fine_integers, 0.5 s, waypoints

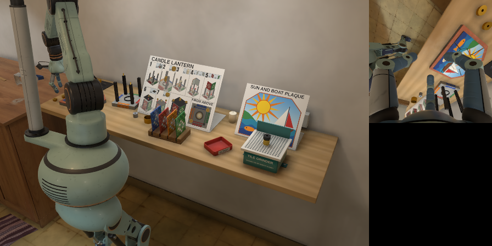R 274 416 150, 0 0 -100, 100 -2 0, 63, tips 0 -39 146, 34 20 146, -34 20 147. Base. Camera -868 -815 848, 78 38 -51, 43 -90 -2
27388,41579,14990,-22378,-22032,-43,6261,0,-3919,14635,3409,1977,14634,-3406,1962,14656,0,0,0

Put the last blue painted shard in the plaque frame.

done
